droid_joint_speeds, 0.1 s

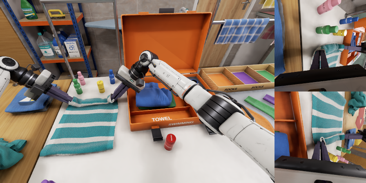R joints 66 3 -50 47 -100 77 -139, 597 72 830, -1 64 -77, 18 76 62, 4. L joints 59 30 -23 46 76 -101 -165, 592 266 830, 2 -64 -77, 22 -75 62, 5. Torso joints 292. Base. Head -5 42. Camera 153 -7 1268, 74 -7 -67, -9 -100 0

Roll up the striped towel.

[0.00, 0.00, 0.00, 0.00, 0.00, 0.00, 0.00, 1.00, 0.01, -0.02, 0.00, -0.05, 0.00, 0.00, -0.02, 0.85, 0.000, 0.000, 0.000, 0.00, 0.00, 0.00]
